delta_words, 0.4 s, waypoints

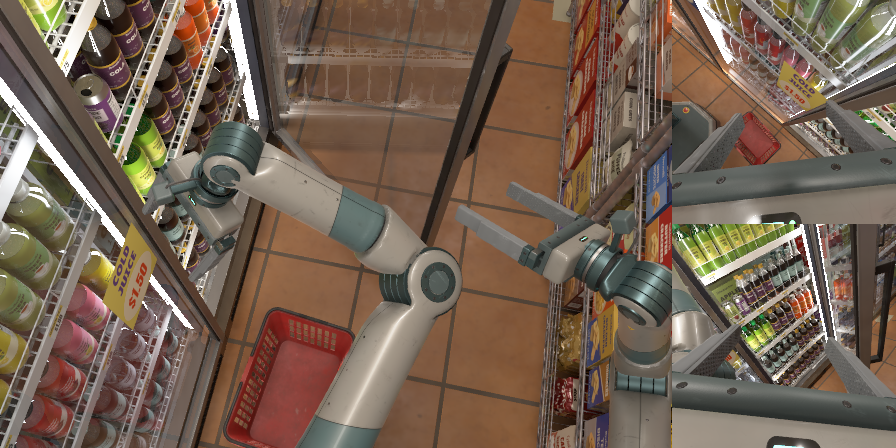R 239 921 442, -68 30 66, 71 47 52, 128. L -264 992 409, -48 87 -12, -59 -22 78, 124. Camera 2247, 0 91 40, 100 0 0

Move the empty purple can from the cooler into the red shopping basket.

R left 1 up 5 away 29 tipnear 9 cw 9 tipleft 4 L left 19 down 10 away 108 tipnear 8 cw 19 tipleft 13 close 5
